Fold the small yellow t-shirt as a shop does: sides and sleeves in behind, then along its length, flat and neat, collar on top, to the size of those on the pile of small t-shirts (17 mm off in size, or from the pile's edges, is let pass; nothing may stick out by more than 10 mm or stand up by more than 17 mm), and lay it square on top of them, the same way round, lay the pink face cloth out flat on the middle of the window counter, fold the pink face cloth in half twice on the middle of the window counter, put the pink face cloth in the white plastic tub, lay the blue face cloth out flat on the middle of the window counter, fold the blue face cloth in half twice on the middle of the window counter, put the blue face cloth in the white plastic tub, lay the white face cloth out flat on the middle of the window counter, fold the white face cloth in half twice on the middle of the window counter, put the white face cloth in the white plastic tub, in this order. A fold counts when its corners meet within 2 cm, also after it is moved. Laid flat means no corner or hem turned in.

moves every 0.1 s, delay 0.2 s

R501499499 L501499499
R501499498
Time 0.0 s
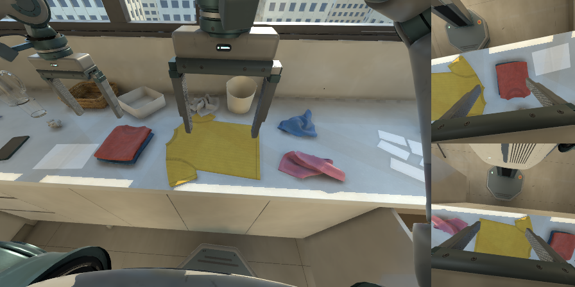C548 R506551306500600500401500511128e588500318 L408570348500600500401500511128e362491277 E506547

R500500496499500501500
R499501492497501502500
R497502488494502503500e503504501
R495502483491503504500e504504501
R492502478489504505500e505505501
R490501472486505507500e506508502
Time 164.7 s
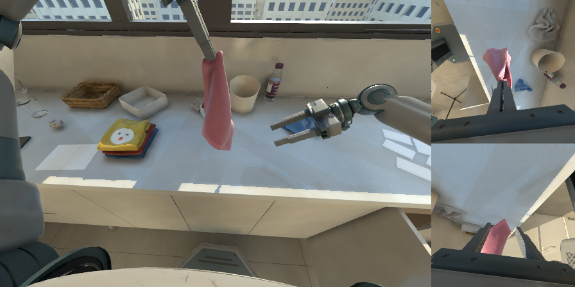C548 R555589342418557508490500401070e661559268 L501529353541591508507488599004e400505327 E506547

hold
hold
hold
hold
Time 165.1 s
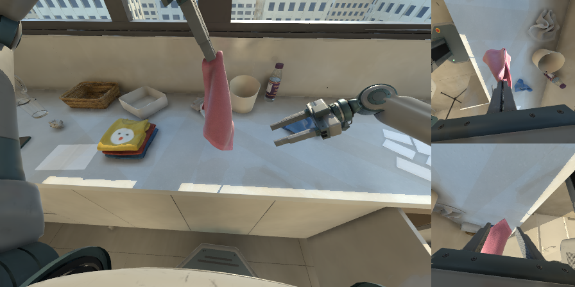C548 R555589342418557508490500401070e661559268 L501529353541591508507488599004e400505327 E506547

hold
hold
hold
hold
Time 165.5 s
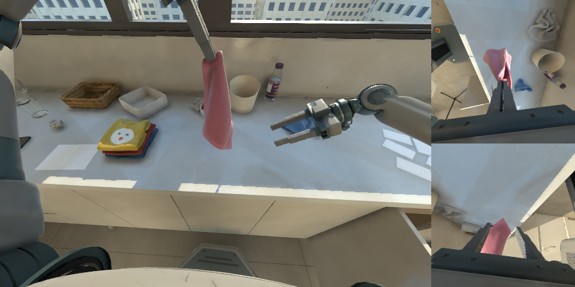C548 R555589342418557508490500401070e661559268 L501529353541591508507488599004e400505327 E506547

hold
hold
hold
hold
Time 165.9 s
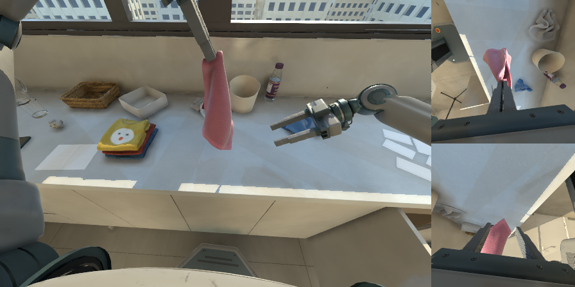C548 R555589342418557508490500401070e661559268 L501529353541591508507488599004e400505327 E506547

hold
hold
hold
hold
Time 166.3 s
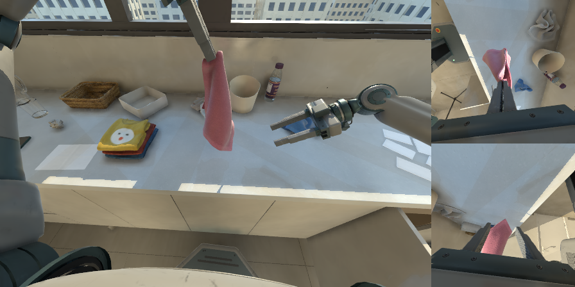C548 R555589342418557508490500401070e661559268 L501529353541591508507488599004e400505327 E506547

hold
hold
hold
hold
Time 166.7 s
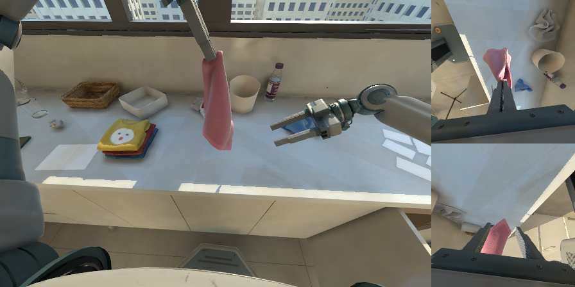C548 R555589342418557508490500401070e661559268 L501529353541591508507488599004e400505327 E506547

hold
hold
hold
hold
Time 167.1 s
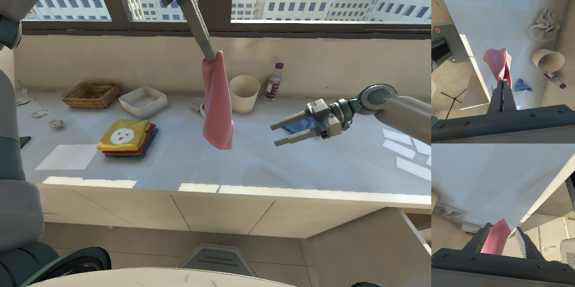C548 R555589342418557508490500401070e661559268 L501529353541591508507488599004e400505327 E506547

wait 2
L499499499499497499500
L498499499497494498500
L498499499496491498500
L498499499495489498500
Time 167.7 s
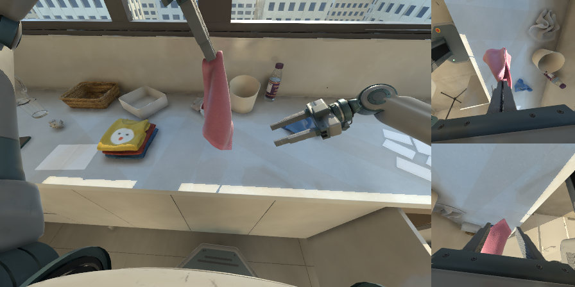C548 R555589342418557508490500401070e661559268 L501529353541591508507488599004e400505327 E506547

L498499498494487498500
L498499498493486498500
L498499498493485498500
L498499499493485498500
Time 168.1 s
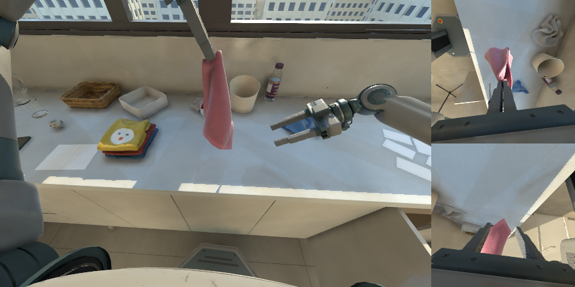C548 R555589342418557508490500401070e661559268 L501529353542590508494494600004e399505326 E506547

L498499499492484498500
L497499499492483498500e497496496
L497499499491482498500
L497499499491481497500
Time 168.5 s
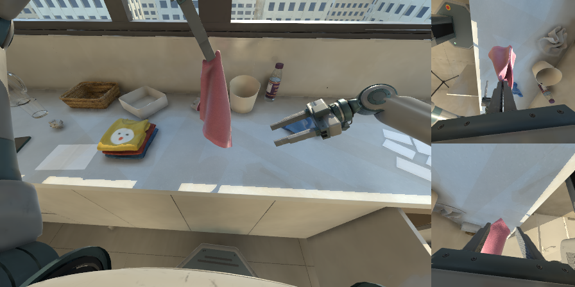C548 R555589342418557508490500401070e661559268 L501529353543590508477503597004e398504326 E506547

L498499499490480497500
L497499499490480497500
L497499499490479497500
L497499499490479497500
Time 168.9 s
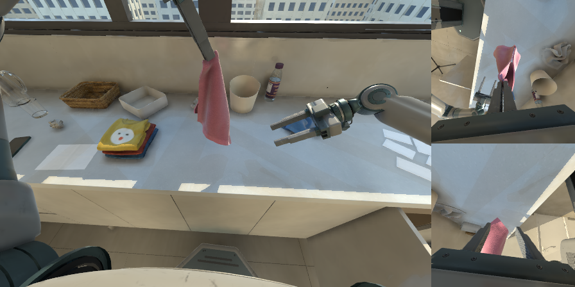C548 R555589342418557508490500401070e661559268 L500529353544590507456514589004e396503324 E506547

L498499499490478497500e496494494
L498499499490478497500
L498499499489477497500
L497499499489477497500
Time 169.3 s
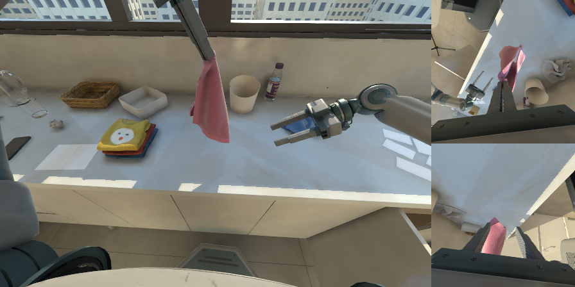C548 R555589342418557508490500401070e661559268 L499529353545589507437525573004e395502322 E506547

L497499499489477497500
L497499499489477497500
L497499499488477496500
L497499498487477496500e495496495
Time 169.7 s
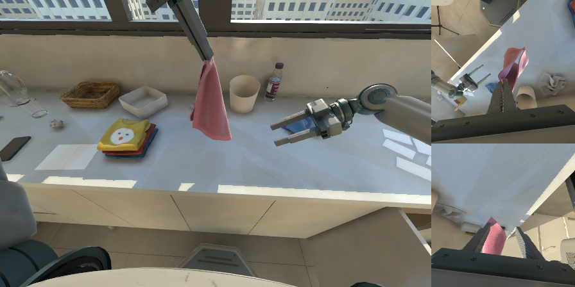C548 R555589342418557508490500401070e661559268 L499529353545589508421536550004e393499320 E506547

L497499499487478495500
L498499499487478495500
L497500499488478495500
L497500499488478495500
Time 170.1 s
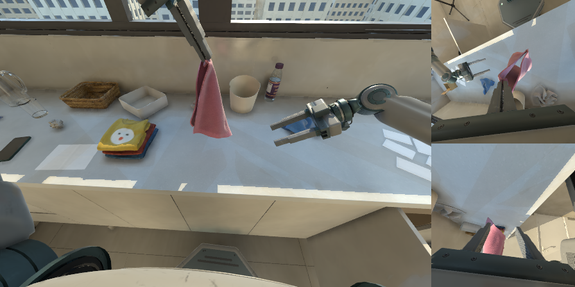C548 R555589342418557508490500401070e661559268 L498529353547588508413545521003e392498318 E506547

L497499499488479496497
L497500499488479496500
L498500499488480496500e496496494
L498500498488480496505
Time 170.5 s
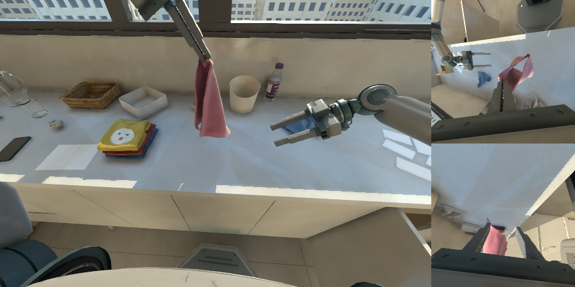C548 R555589342418557508490500401070e661559268 L498530353550586508414550492003e389498317 E506547

L498500498489481496500
L498499499489481496505
L497500499490482496500
L498500499490482496500
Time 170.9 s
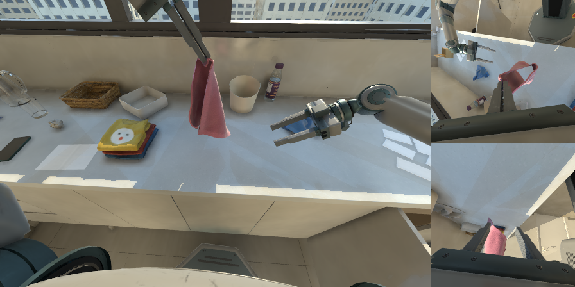C548 R555589342418557508490500401070e661559268 L497530353552585507421551465003e388496314 E506547

L498500499490483496500
L498500499491484496500
L498500499491485497500
L498500499492486497500
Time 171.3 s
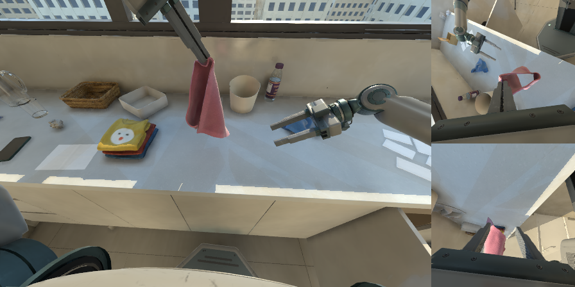C548 R555589342418557508490500401070e661559268 L497530353554584509433549444003e386496313 E506547

L498500499492487497500
L498499499493488497500e498496495
L498499498494489498500
L498499498495490498500
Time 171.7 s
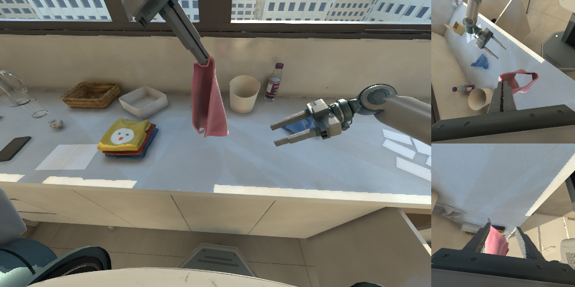C548 R555589342418557508490500401070e661559268 L497530353556583509446544429003e384496311 E506547

hold
L499499499498497499500
hold
hold
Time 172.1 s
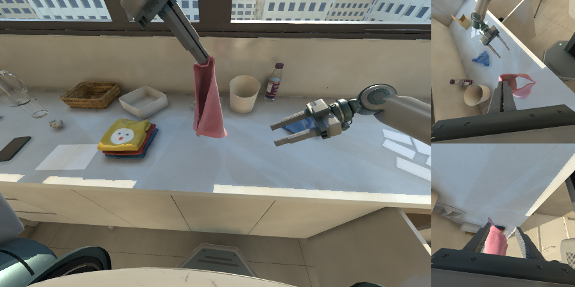C548 R555589342418557508490500401070e661559269 L496530353556582511456541420003e383494309 E506547

hold
hold
hold
hold
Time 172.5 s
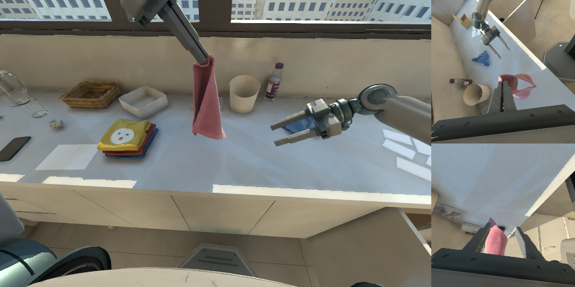C548 R555589342418557508490500401070e661559268 L496530353556582510456540420003e384494309 E506547

hold
hold
hold
hold
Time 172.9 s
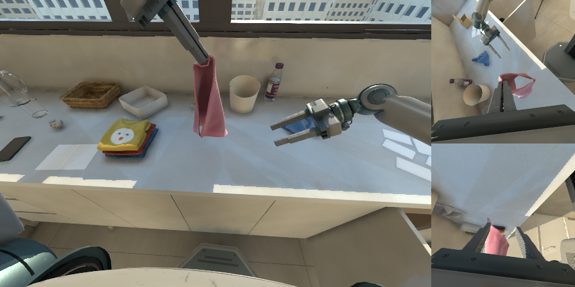C548 R555589342418557508490500401070e661559268 L496530353556582510456540420003e384494309 E506547

hold
hold
hold
hold
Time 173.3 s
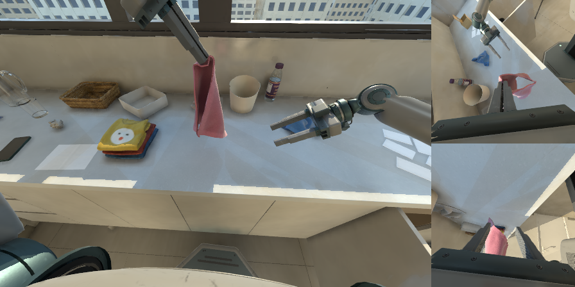C548 R555589342418557508490500401070e661559268 L496530353556582510456540420003e384494309 E506547

hold
hold
hold
hold
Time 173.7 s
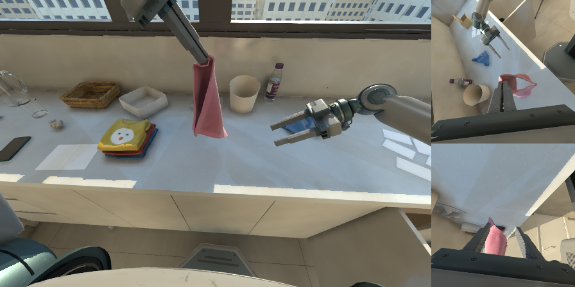C548 R555589342418557508490500401070e661559268 L496530353556582510456540420003e384494309 E506547

hold
hold
hold
hold
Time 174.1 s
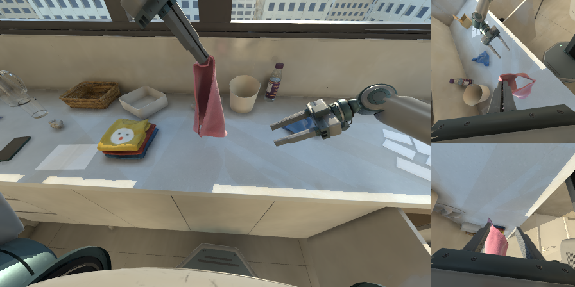C548 R555589342418557508490500401070e661559268 L496530353556582510456540420003e384494309 E506547

hold
hold
hold
hold
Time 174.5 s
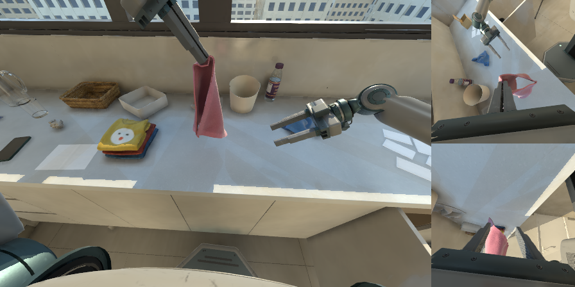C548 R555589342418557508490500401070e661559268 L496530353556582510456540420003e384494309 E506547

hold
hold
hold
hold
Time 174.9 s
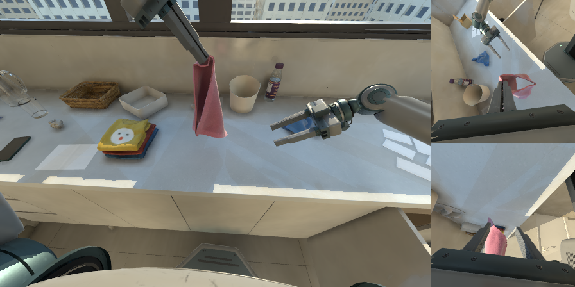C548 R555589342418557508490500401070e661559268 L496530353556582510456540420003e384494309 E506547

hold
hold
hold
hold
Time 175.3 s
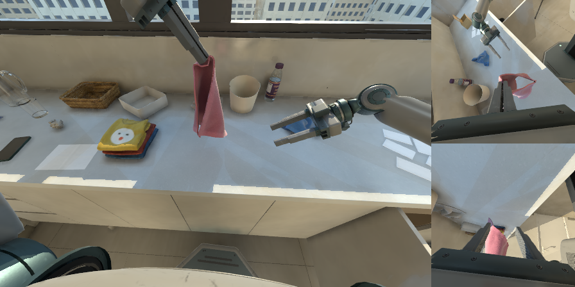C548 R555589342418557508490500401070e661559268 L496530353556582510456540420003e384494309 E506547

hold
hold
hold
hold
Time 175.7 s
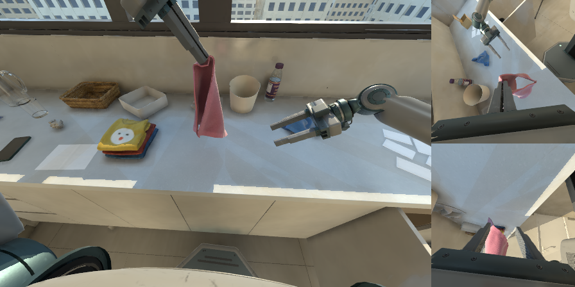C548 R555589342418557508490500401070e661559268 L496530353556582510456540420003e384494309 E506547

hold
hold
R498499499500501500500 L499500499500499500500
R494497501500503500500 L498500502499498500500
R489495503500505501497 L496500506499497500500
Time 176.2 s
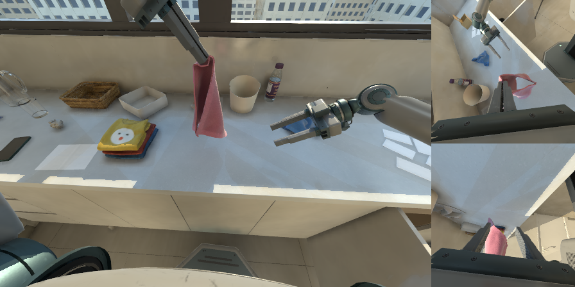C548 R555589342418557508490500401070e661559268 L496530353556582510456540420003e384494309 E506547

R484493505500507501500 L494499510498496499500
R481492505500508502500 L492499512497495499500
R478491506501509502500 L492499513497494499500
R476491507501510502497 L491500515497494499500
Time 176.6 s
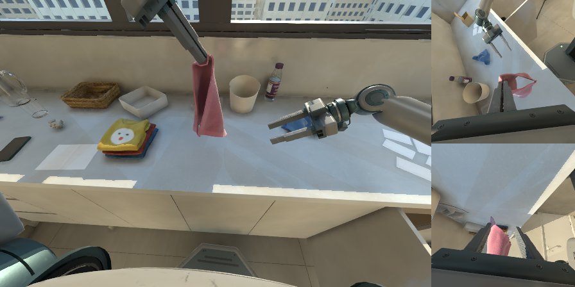C548 R552588344419557513484500401067e660559269 L495531356556582511459539417003e384494310 E506547

R474490508501511502500 L491500516497493499500
R473490509501512502500 L490500518496493499500
R471490509501512502500 L490500519496492499500
R470489509501513502497e490488520 L490500519496492499500
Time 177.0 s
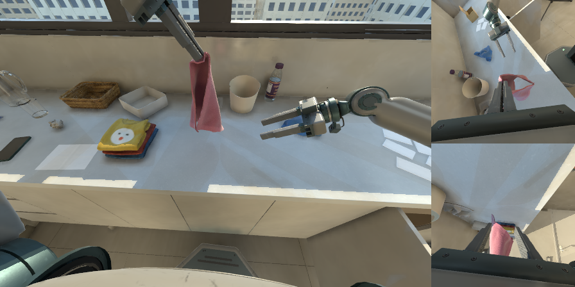C548 R544585346420555523472500404064e659558272 L492531361556582512466536413003e383495310 E506547

R469488509501514503500e488487522 L489500520496492499500
R468488509501514503500 L489499520496491499500
R468488509501514503500 L489499521496491499500
R468489509501514503500 L489500522496491499500
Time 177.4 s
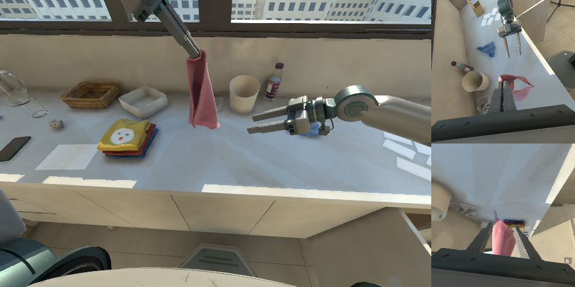C548 R534582350423553536458500409061e657554278 L489531368556582512474531409003e384497311 E506547

R468488510502515503500 L489500522495491499500
R469489510502515503500 L489500522495491498500e507502506
R469489510503515503500e470511538 L489500521495492499500e507501505
R470489509503514503500 L489500520496492499500e507501505
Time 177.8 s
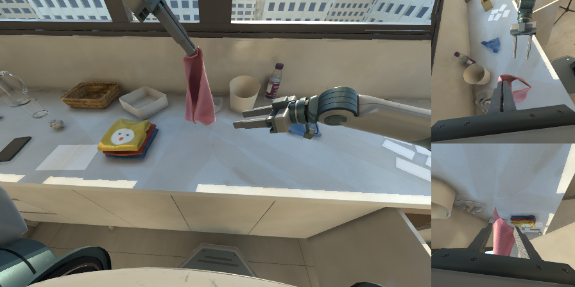C548 R523579353428550549444500417061e651554288 L486532376556582513484526405003e385497313 E506547

R472489509503514502500 L490499519496492499500e507501506
R473490509502513502500 L490499518497492499500
R475491508502512502500 L491499517497492499500
R476492507502511502500 L491499516497493499500
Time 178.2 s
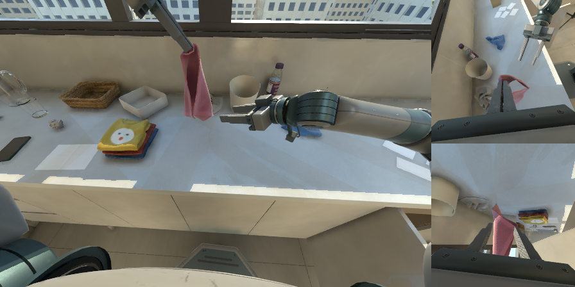C548 R513576357436547561431501428061e640557300 L482532383556582514493521402003e387497314 E506547

R479493506502511502500 L493500515497494499500
R481493505502510502500 L493500513497494499500
R483494504501509502500 L494500512497495499500
R485495504501507501500 L495499510498495500500
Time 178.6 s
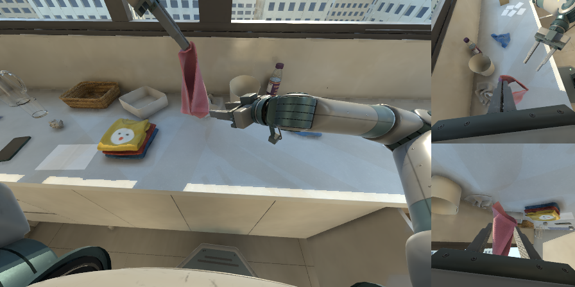C548 R506573360444544570422500438061e628559311 L479532389556582515501517402003e388498315 E506547

R490496502 L497499506499497500500
hold
R500499499501501500500
L501498499500500500500
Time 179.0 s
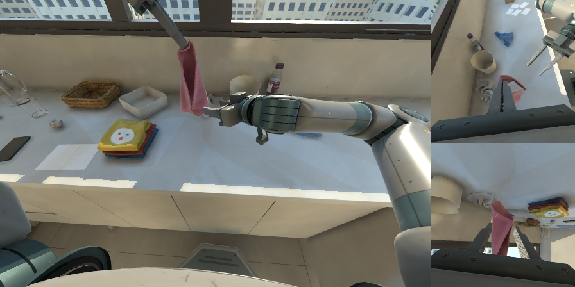C548 R501572361449543575417500444061e618560318 L478532393555582516506515401003e390498316 E506547

hold
hold
hold
L501499498
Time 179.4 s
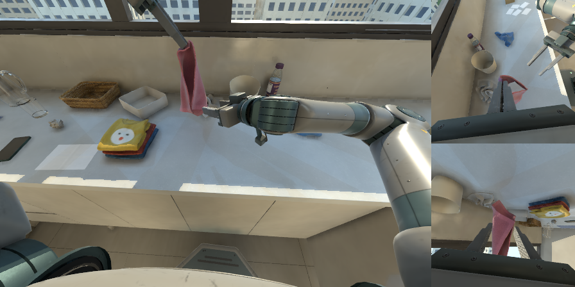C548 R501572362449542575417500444061e617561318 L478532393555582516506515401003e390498317 E506547

hold
R502498498 L502499498
L502499498
hold
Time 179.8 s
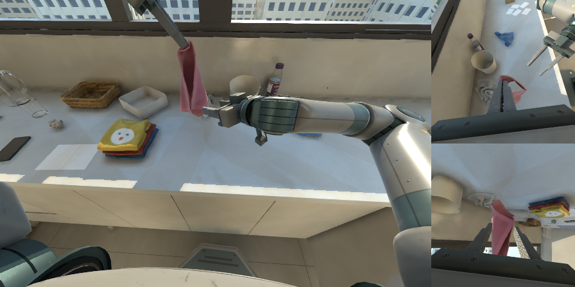C548 R501572361449542575417500444061e617561318 L478532393555582516506515401003e390498317 E506547

L502498498
hold
hold
hold
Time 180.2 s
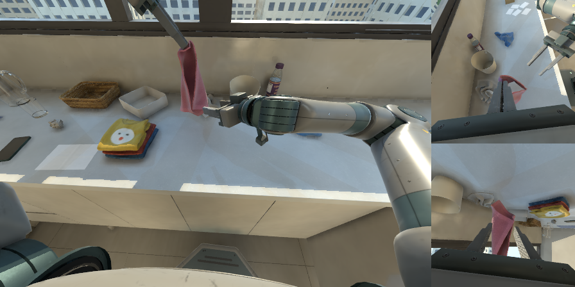C548 R501572361449542575417500444061e617561318 L478532393555582516506515401003e390498317 E506547

hold
hold
hold
hold
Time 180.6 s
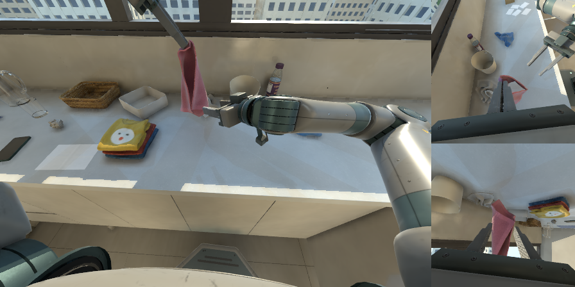C548 R501572361449542575417500444061e617561318 L478532393555582516506515401003e390498317 E506547

hold
hold
hold
hold
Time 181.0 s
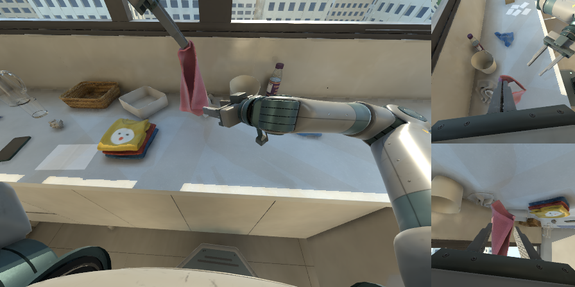C548 R501572361449542575417500444061e617561318 L478532393555582516506515401003e390498317 E506547

hold
hold
hold
hold
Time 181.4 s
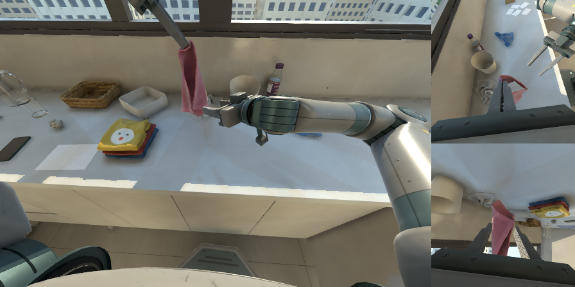C548 R501572361449542575417500444061e617561318 L478532393555582516506515401003e390498317 E506547

hold
hold
hold
hold
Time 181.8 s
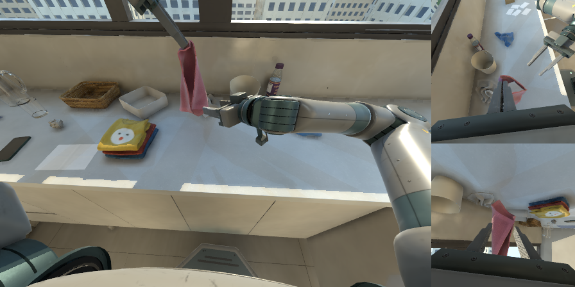C548 R501572361449542575417500444061e617561318 L478532393555582516506515401003e390498317 E506547

hold
hold
hold
hold
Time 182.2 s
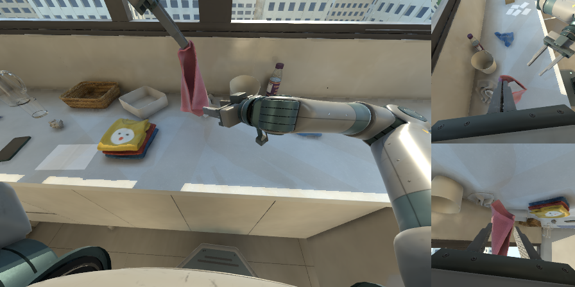C548 R501572361449542575417500444061e617561318 L478532393555582516506515401003e390498317 E506547

hold
hold
hold
hold
